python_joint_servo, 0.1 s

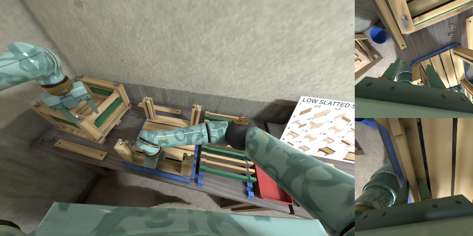R joints 67 -7 -102 83 -145 95 -13, 313 110 862, -1 0 -100, 99 -17 -1, 26. L joints 93 74 -87 111 127 -112 -65, 409 382 1082, 0 0 -100, 66 -75 0, 66. Torso joints 400. Base. Camera 122 4 1432, 64 3 -77, 5 -100 0
right.servo_j([1.166, -0.130, -1.777, 1.446, -2.529, 1.661, -0.233])
right.gripper.move(0.026)
left.servo_j([1.624, 1.289, -1.514, 1.944, 2.217, -1.962, -1.127])
left.gripper.move(0.066)
torso.move(0.400)
base.move(0.000, 0.000, 0.000)

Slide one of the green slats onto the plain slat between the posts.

right.servo_j([1.175, -0.129, -1.773, 1.456, -2.525, 1.669, -0.232])
